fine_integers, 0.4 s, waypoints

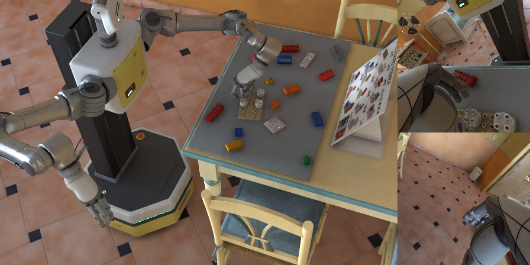R 371 -621 284, 0 0 -100, 90 -43 0, 104, tips 9 -10 133, 25 112 135, 7 113 135, -11 113 131. L 544 164 75, 0 -2 -100, 63 77 -1, 50, tips 13 -17 134, 25 -83 136, 7 -84 135, -11 -44 71. Base. Camera 1070 -1174 1608, -31 55 -78, 91 41 -7
37091,-62135,28447,26542,16764,-32,10370,877,-990,13309,2489,11225,13492,651,11268,13534,-1137,11308,13135,54406,16396,7476,10569,29506,-219,5004,1311,-1731,13408,2538,-8298,13579,651,-8411,13541,-1109,-4370,7104,0,0,0

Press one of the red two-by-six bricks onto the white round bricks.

37100,-62121,28442,26543,16767,-22,10370,878,-985,13311,2491,11221,13493,655,11266,13535,-1140,11305,13136,51075,12212,7535,16840,26469,-143,4542,1355,-2086,13385,2537,-8185,13504,648,-8195,13486,-1107,-4369,7114,0,3,3
